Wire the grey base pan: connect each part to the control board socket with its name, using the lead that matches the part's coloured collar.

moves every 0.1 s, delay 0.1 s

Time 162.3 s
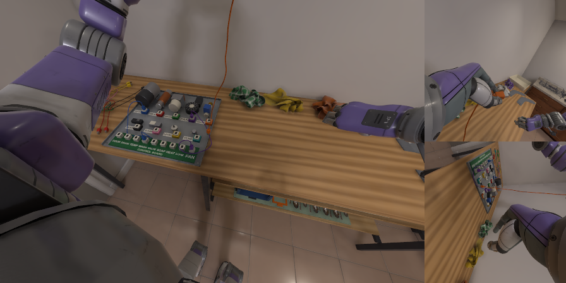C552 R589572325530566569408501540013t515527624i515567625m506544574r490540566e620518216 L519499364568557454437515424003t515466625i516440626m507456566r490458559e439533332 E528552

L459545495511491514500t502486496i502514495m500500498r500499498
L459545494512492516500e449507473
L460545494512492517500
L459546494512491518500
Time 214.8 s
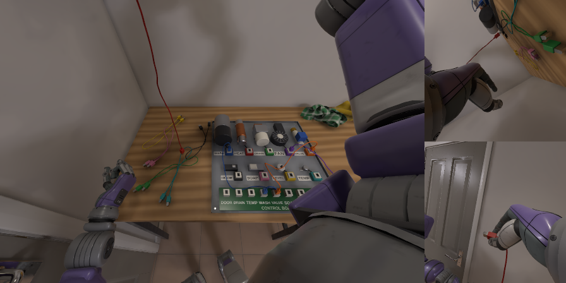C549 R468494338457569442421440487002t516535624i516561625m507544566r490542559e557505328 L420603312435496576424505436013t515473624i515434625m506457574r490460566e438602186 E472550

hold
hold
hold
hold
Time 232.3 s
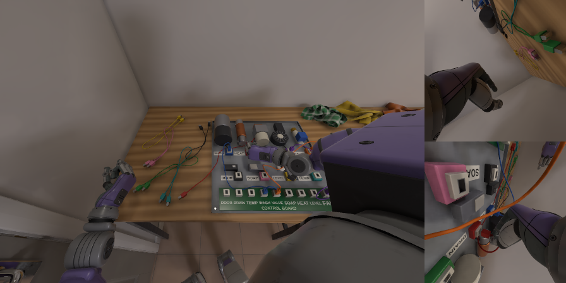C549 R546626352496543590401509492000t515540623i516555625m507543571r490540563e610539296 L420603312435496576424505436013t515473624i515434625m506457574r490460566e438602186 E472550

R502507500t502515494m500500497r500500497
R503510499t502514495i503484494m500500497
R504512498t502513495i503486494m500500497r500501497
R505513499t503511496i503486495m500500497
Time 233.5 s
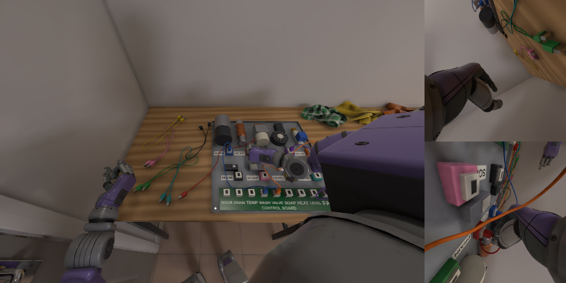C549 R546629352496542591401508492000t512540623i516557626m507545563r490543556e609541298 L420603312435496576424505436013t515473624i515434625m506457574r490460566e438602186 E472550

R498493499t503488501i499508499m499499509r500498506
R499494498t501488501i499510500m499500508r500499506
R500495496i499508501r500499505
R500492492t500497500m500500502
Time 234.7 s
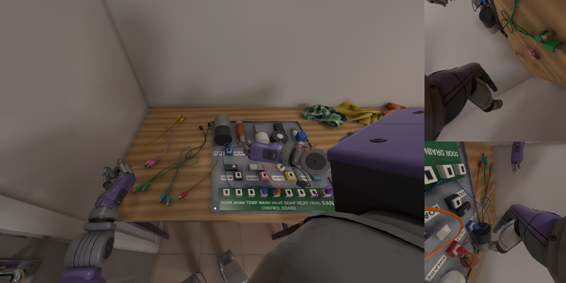C549 R538607335493561579400492497012t515528624i515566626m506544574r490540566e616527284 L420603312435496576424505436013t515473624i515434625m506457574r490460566e438602186 E472550

R472491487475506516500
R472494488474507516500
R472497489474507515500
R472500490473507514500
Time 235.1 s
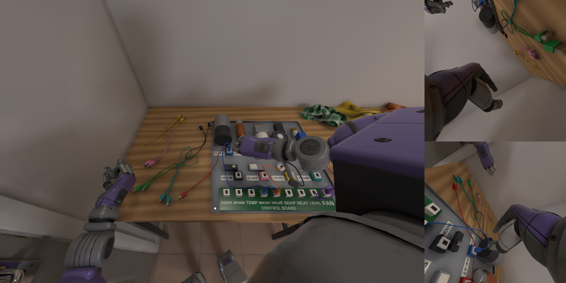C549 R526605329482583553405471513012t515527624i515566626m506544574r490540566e616527285 L420603312435496576424505436013t515473624i515434625m506457574r490460566e438602186 E472550

R473502491473507512500
R472504491473507511500
R471506491472508511500
R472508491472509510500
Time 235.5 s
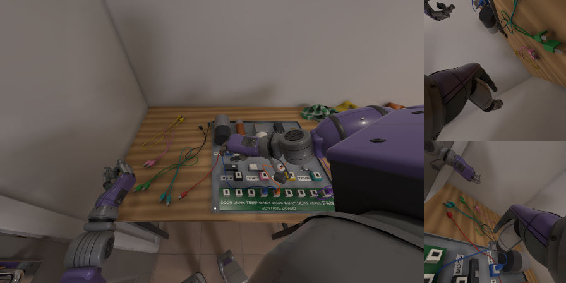C549 R513606324470593521414464536012t515527624i515566626m506544574r490540566e613532292 L420603312435496576424505436013t515473624i515434625m506457574r490460566e438602186 E472550

R472510491472509509500
R470512491472509508500
R470515492472509507500
R471519492472509506500
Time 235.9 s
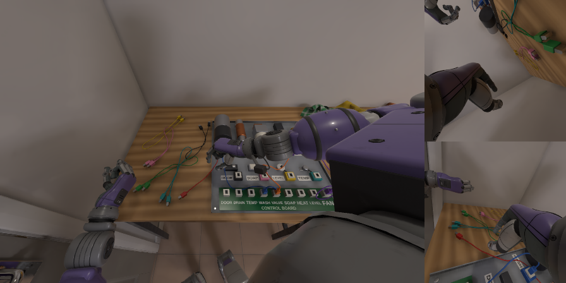C549 R500611318459590487424474560012t515527624i515566626m506544574r490540566e606540301 L420603312435496576424505436013t515473624i515434625m506457574r490460566e438602186 E472550

R471524491472510505500
R470530490473509504500
R473533491480507503500e474531513
R479534492489504501500
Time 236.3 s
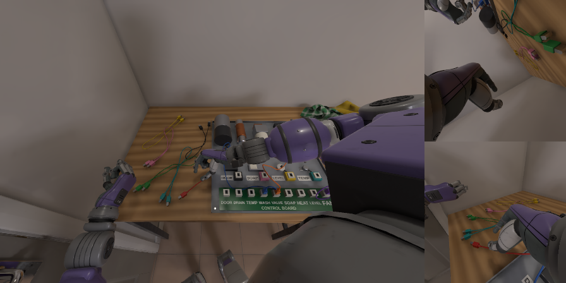C549 R488621314449576460434496575012t515528624i515566626m506544574r490540566e596551309 L420603312435496576424505436013t515473624i515434625m506457574r490460566e438602186 E472550

R486529494496502500500
R492522496499501500500
R497512498
hold
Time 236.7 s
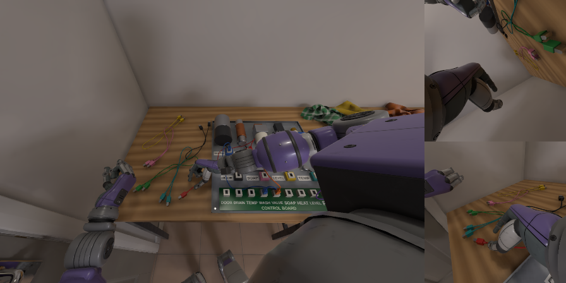C549 R482632311448573456436501577012t515527624i515566626m506544574r490540566e589562310 L420603312435496576424505436013t515473624i515434625m506457574r490460566e438602186 E472550

hold
hold
hold
R492505492
R484510484
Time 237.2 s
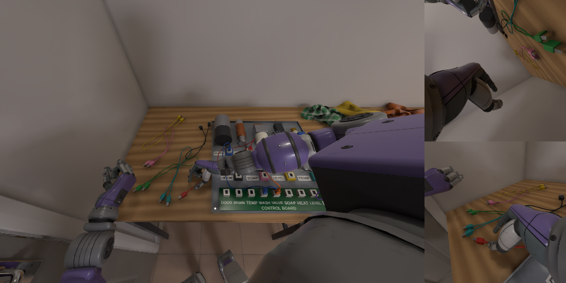C549 R482632311448573457436500577012t515527624i515566626m506544574r490540566e589563310 L420603312435496576424505436013t515473624i515434625m506457574r490460566e438602186 E472550

R481513482
R485514487
R491512492
R495509496t500502500i500496500
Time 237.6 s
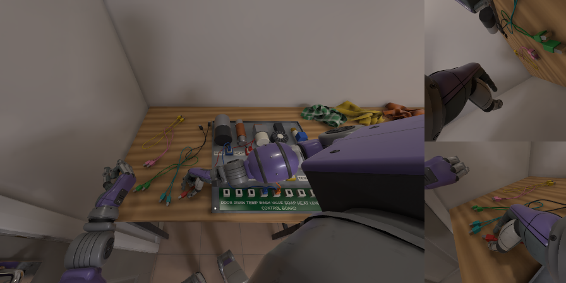C549 R476638305448573456436500577012t515527624i515566626m506544574r490540566e585571308 L420603312435496576424505436013t515473624i515434625m506457574r490460566e438602186 E472550

R498505498t500504500i500494500
Rt500504500i500494500
R500501500t500504500i501494500
Rt500504500i501494500
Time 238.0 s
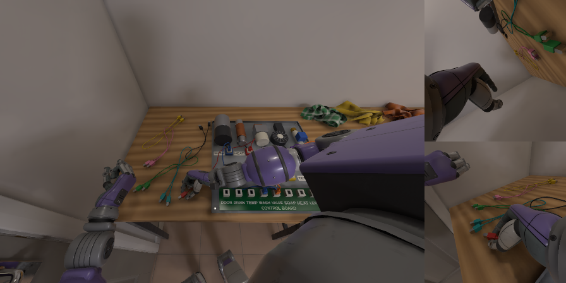C549 R475639304448573456436500577007t516531624i515561626m506544574r490540566e583573307 L420603312435496576424505436013t515473624i515434625m506457574r490460566e438602186 E472550

Rt500504500i501493500
Rt499500500i500497499
Rt500506498i501492497m500500499r500500499
Rt500510497i502488496m500500497r500500497
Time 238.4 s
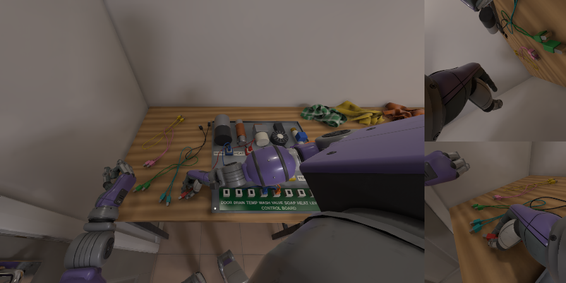C549 R474639304448573456436500577004t516532625i516558626m506544574r490540566e583573307 L420603312435496576424505436013t515473624i515434625m506457574r490460566e438602186 E472550

Rt500513496i502486495
Rm500500497r500500497
Rm500500497r500500497
Rm500500497
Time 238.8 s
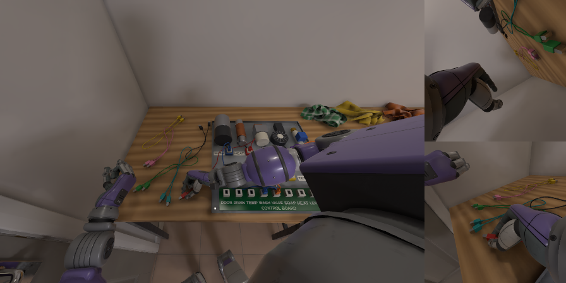C549 R475639304448573456436500577003t516532624i516556626m506544571r490540562e583573307 L420603312435496576424505436013t515473624i515434625m506457574r490460566e438602186 E472550

Rm500500497r500500497
hold
R500500500m500500497r500501497
R501495500
R502488501t500511497i502490496m500500497r500501498
R504478503t500507499i501493498m500500497r500501498
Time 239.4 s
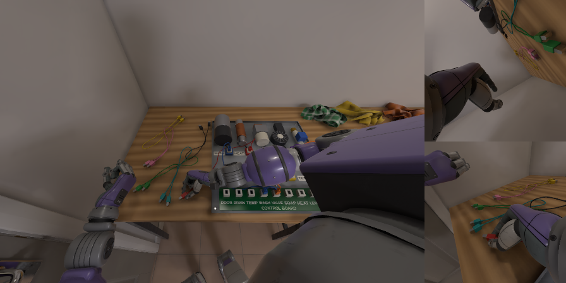C549 R475639304448573456436500577003t516532624i516556626m506544567r490541558e584573307 L420603312435496576424505436013t515473624i515434625m506457574r490460566e438602186 E472550

R506469505t500506499i501494498m500500499r500501500
R505460508
R503454510t501506498m500500502r500500502e508466514
R504449511t501508498i501493498e509461513
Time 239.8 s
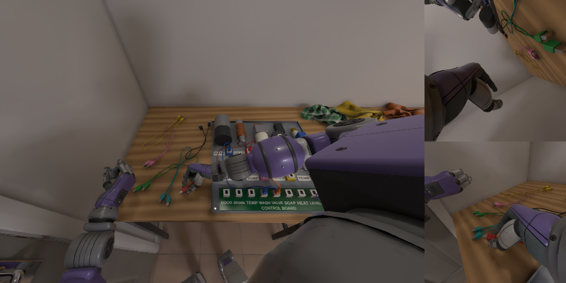C549 R477627306448573457436500577004t515532625i516556626m506544565r490542557e587565310 L420603312435496576424505436013t515473624i515434625m506457574r490460566e438602186 E472550

R507444513t501509497i501491497m500500501e512457509
R512443513496500498500t501510497m500500499r500501499
R517445513491501496500t501511497i502489496m500501498r500501498
R521451512486503493500t501511497i502488496m500501497
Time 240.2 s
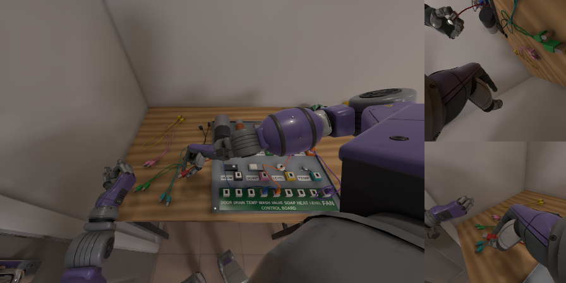C549 R480604311448573456437502577003t515532624i516557626m506544566r490542558e592547314 L420603312435496576424505436013t515473624i515434625m506457574r490460566e438602186 E472550

R522460510484504491500t501512496i502487495
R525465508481505489500r500500499
R531469508478506487500
R536474506475508484500
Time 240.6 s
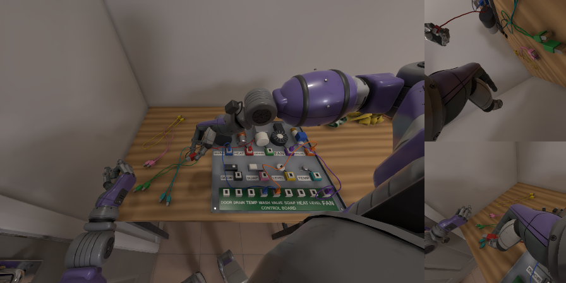C549 R489586315453568443443526578003t515532624i516556626m506545563r490543556e599534310 L420603312435496576424505436013t515473624i515434625m506457574r490460566e438602186 E472550

R539481504475509482500
R538488502476509480500
R539494502477510479500
R539499501479511478500
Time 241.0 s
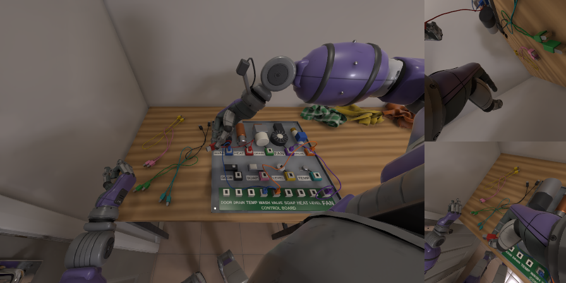C549 R505577316460556427464563568003t515532624i516556626m506545563r490543556e604531305 L420603312435496576424505436013t515473624i515434625m506457574r490460566e438602186 E472550

R541503500481512476500
R541506499482512475500
R540509498484512474500
R539512497486512473500
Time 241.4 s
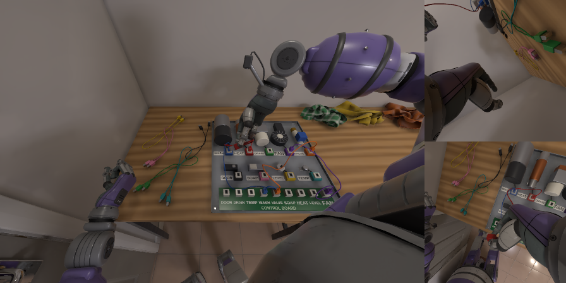C549 R522577315463546419498587550003t515532624i516556626m506545563r490543556e606530303 L420603312435496576424505436013t515473624i515434625m506457574r490460566e438602186 E472550

R540515497487512473500
R541517496488513472500
R541519495490512470500
R541521495492511469500
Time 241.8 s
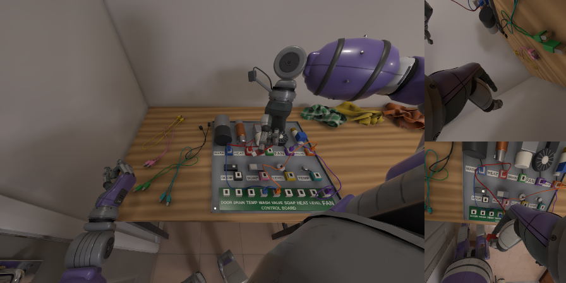C549 R538582313465543417537588530003t515532624i516556626m506545563r490543556e607531302 L420603312435496576424505436013t515473624i515434625m506457574r490460566e438602186 E472550

R540523494494510469500
R541525494496510469500
R540527494497509469500
R540530492498509468500
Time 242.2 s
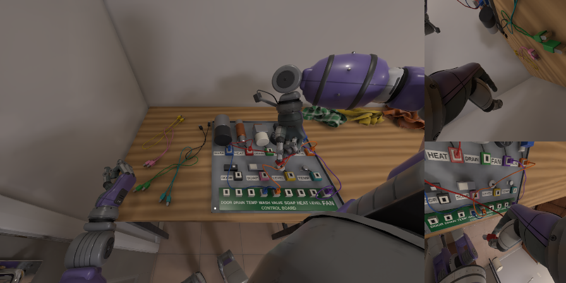C549 R555591311471549417574565513003t515532624i516556626m506545563r490543556e607532301 L420603312435496576424505436013t515473624i515434625m506457574r490460566e438602186 E472550

R539532492500507468500
R540536492502506468500
R539541492504505469500e491507511
R535542492504504473500e488510513
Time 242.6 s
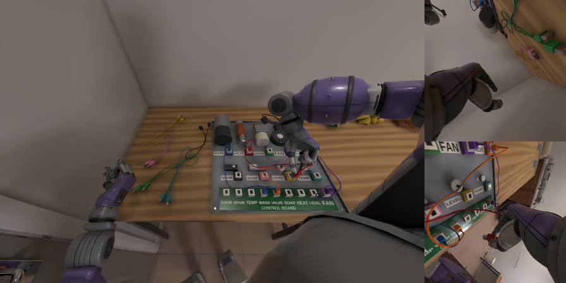C549 R572605307486557419597526502003t515532624i516556626m506545563r490543556e605535303 L420603312435496576424505436013t515473624i515434625m506457574r490460566e438602186 E472550

R529540494503502483500e490511510
R521535494501500493500e493510506
R512528497
R505520499
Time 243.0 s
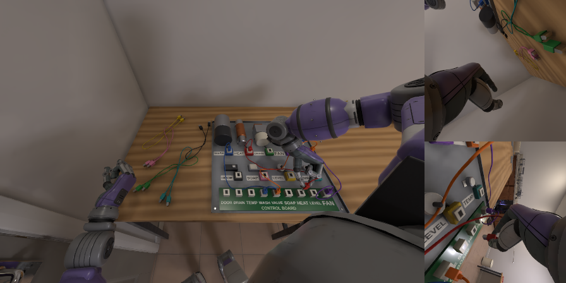C549 R585621304499562421600500499003t515532624i516556626m506545563r490543556e601539307 L420603312435496576424505436013t515473624i515434625m506457574r490460566e438602186 E472550

R502510500t501510497i502490496
R500503500t500507499i501493498
Rt500506499i501494498m500499501r500500501
Rm500499502r500499502
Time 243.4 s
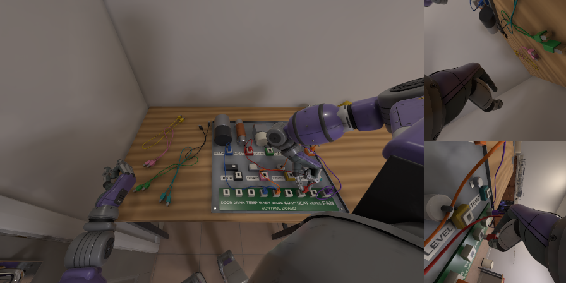C549 R587627304500562422600500499004t515532624i516556626m506545563r490543556e600541309 L420603312435496576424505436013t515473624i515434625m506457574r490460566e438602186 E472550

R501499500502501499500m500499503
R502499500506505496500r500499502
R502499499508506494500
R501501499505504496500
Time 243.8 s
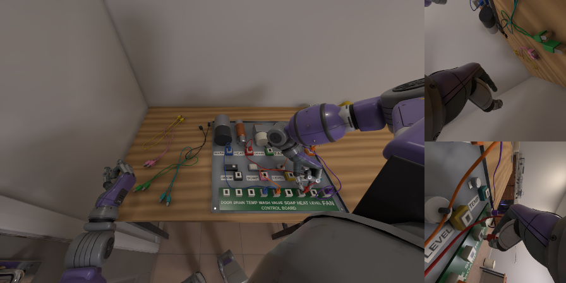C549 R587627304499565424600497496003t514532624i516557626m506544566r490542558e600541308 L420603312435496576424505436013t515473624i515434625m506457574r490460566e438602186 E472550

R500503500
R500504500
R500504500
R500504500500501500500
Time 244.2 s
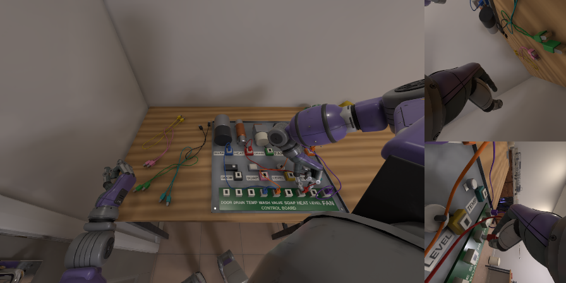C549 R587628304499568427600494493003t514532624i516557626m506544566r490542559e601541308 L420603312435496576424505436013t515473624i515434625m506457574r490460566e438602186 E472550

R500503500500502500500
R500502500
Ri501492498m500500501r500500501
Rt502508498i502491497
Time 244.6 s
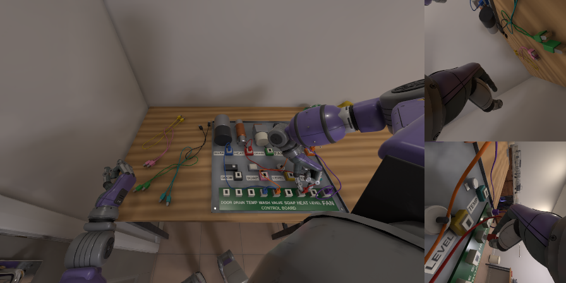C549 R587629304498568427599494491003t514532624i516557626m506544566r490542559e600541308 L420603312435496576424505436013t515473624i515434625m506457574r490460566e438602186 E472550

Rt502509498i502490497m500500499r500501499
Rt502510497i502489496m500501498r500501498
R499502500500501500500t502514496i502485495
R499503500500503500500t503516495i503482493m500501498r500501498
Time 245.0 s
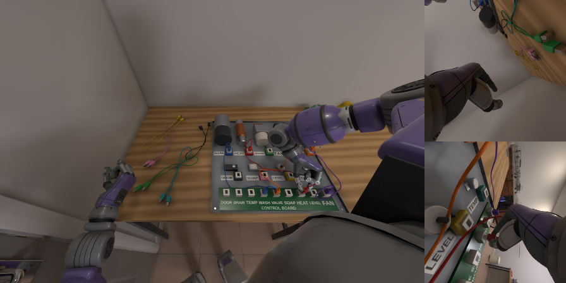C549 R587629304498568427599494491003t514533624i516557626m506544566r490542558e600541308 L420603312435496576424505436013t515473624i515434625m506457574r490460566e438602186 E472550

R499505500500504500500t503516495
R499505500500505500500t503516495m500500498
R498506500
R497506500501502501500
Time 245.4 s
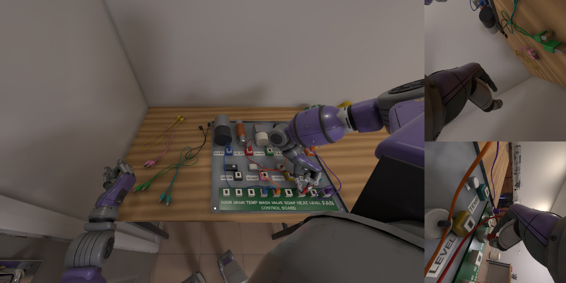C549 R587630304494568427599493486002t514534624i518557626m506545564r490543556e600542309 L420603312435496576424505436013t515473624i515434625m506457574r490460566e438602186 E472550

R497506500
hold
hold
R499503500
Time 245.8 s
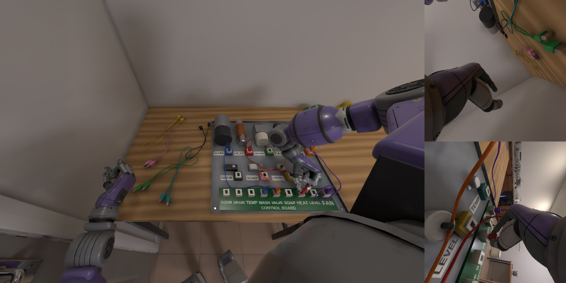C549 R587631304493568427599493484002t512535624i518558626m506545563r490543556e599542309 L420603312435496576424505436013t515473624i515434625m506457574r490460566e438602186 E472550

R501501500t505522492i502475489
R502499499t505523491i502473487
Rt504517494i501480491m500499503r500499502
Rt503505498i499495497m500499506r500499505
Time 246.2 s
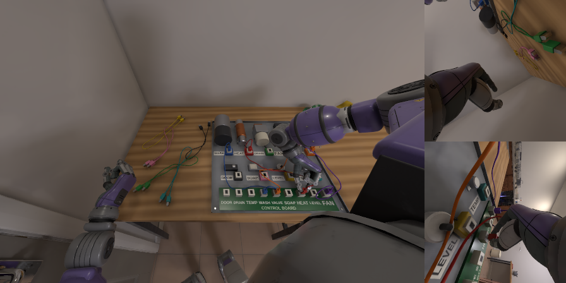C549 R587631304493569428599494484001t512534624i518557626m506545563r490543556e600542308 L420603312435496576424505436013t515473624i515434625m506457574r490460566e438602186 E472550

Rt503496500i498507499m500499510r500496508
Rt503496501i499508500m500500509r500498507
Rt503495501i499508500m500500507r500499505
R501500500t501497500i499506500m499501504
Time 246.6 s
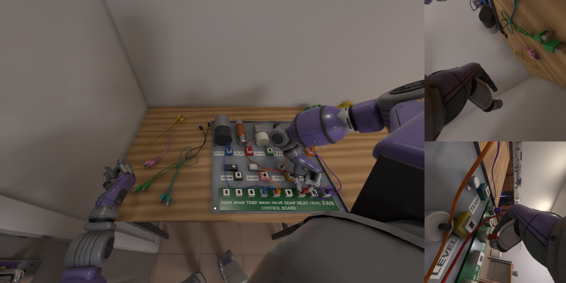C549 R587631304492569428599494484006t514531624i515561625m507543572r490540564e600542308 L420603312435496576424505436013t515473624i515434625m506457574r490460566e438602186 E472550

Rt501499500m499501503r500500501
R501498500500499500500t500501500
R499492500500495500500
R497487500500492500500
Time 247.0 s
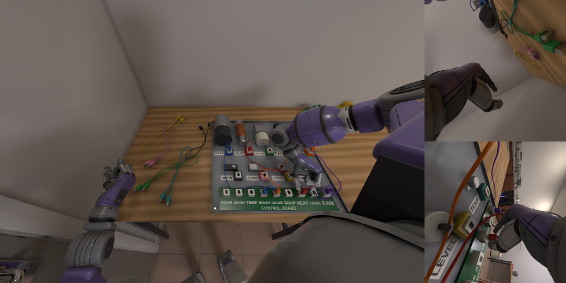C549 R587630304493569428599494485011t515529624i515566625m506544576r490540566e600542308 L420603312435496576424505436013t515473624i515434625m506457574r490460566e438602186 E472550

R497487500500493500500i500499501
R499491500i500498501m501500500
R501495500i500498500
Rm500500499
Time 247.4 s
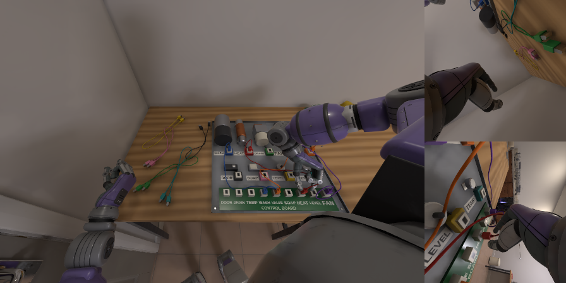C549 R586626304499569427600494493010t515530625i515566626m506544576r490540566e601540307 L420603312435496576424505436013t515473624i515434625m506457574r490460566e438602186 E472550

hold
R500500500t500503500i501497500
Rt500505500i501496500
Rt500505500i501496500
Rt500505500i500495500
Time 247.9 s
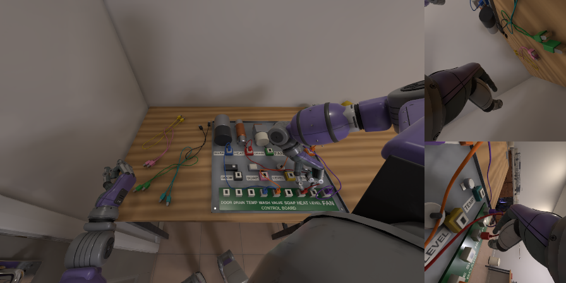C549 R586625304499569427600494493006t515532625i516562625m506543574r490540566e602540307 L420603312435496576424505436013t515473624i515434625m506457574r490460566e438602186 E472550

Rt500504500i500496500
Rt500501500i500499500
Rt500508498i501493498m500500499r500500499
Rt500501500i500498500m500501500r499500500
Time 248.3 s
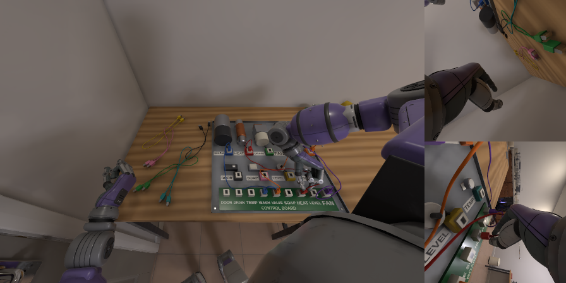C549 R586625304499569427600494493000t515537625i516558626m506543574r490540566e602540307 L420603312435496576424505436013t515473624i515434625m506457574r490460566e438602186 E472550

Rt500507498i501493498m500500499r500500499
R499503500t501509497i502490497m500500497r500500497
R498507501t501508497i502491497
R497509501t501505498i501493498m500500497r500500497
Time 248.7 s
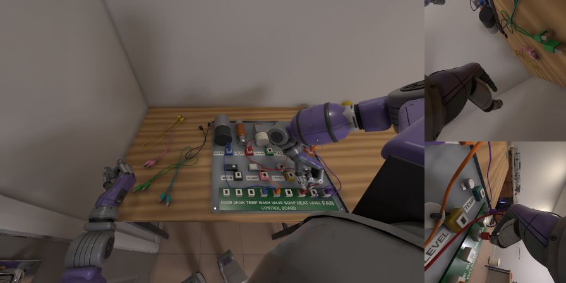C549 R586626304499569427600494493000t515540624i516556625m506543573r490540565e601540307 L420603312435496576424505436013t515473624i515434625m506457574r490460566e438602186 E472550

R497511501t502505498m500500497r500500497
R498511501t504506498i501491497m500500497
R498511500t503507498m500500497r500500497
Rt503508498i502489496m500500497r500501497
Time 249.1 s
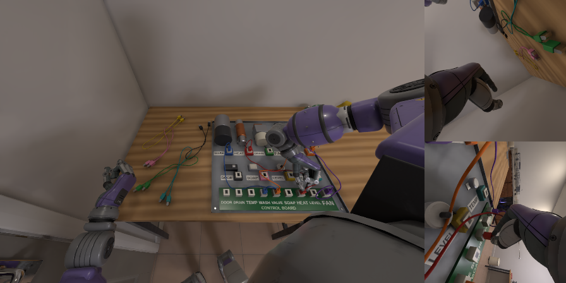C549 R586628305499568427600493493000t513541623i516557626m506544569r490540561e600542309 L420603312435496576424505436013t515473624i515434625m506457574r490460566e438602186 E472550

Rt503509497i502487495m500500497
R498508499t503509497i502486495m500500497r500501498
Rm500500497r500501498
Rt504510496i503484494m500501498
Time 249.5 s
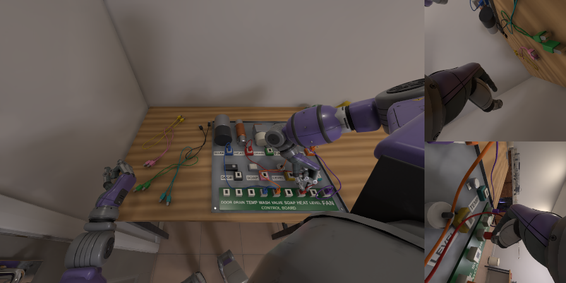C549 R586628305500568427600493493000t513543623i516558626m506544566r490541558e599542309 L420603312435496576424505436013t515473624i515434625m506457574r490460566e438602186 E472550

Rt504511496i503483494m500501498r500501499
Rr500501499
R499505499t504510496i503484494r500501500
R502497498t503501499i502492497m500499503r500499503
R503493498t502490501i500502499m500499504r500499506
R503493498t501485501i499508500m500499509r500498509
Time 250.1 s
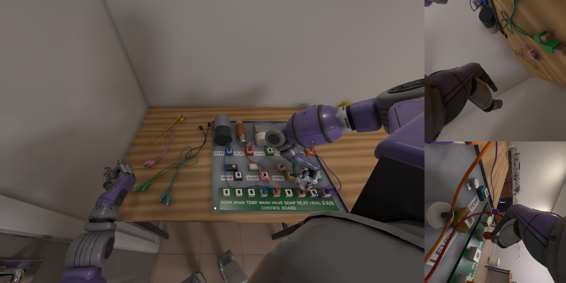C549 R586628304500568427600493493000t514542623i516558625m506545563r490543557e600542308 L420603312435496576424505436013t515473624i515434625m506457574r490460566e438602186 E472550

R501494501t499486501i498511501m500500505r500498507
R500493504t500491501i499508501m500500503
R500487508t500497500m500500502
R500479513m500499503
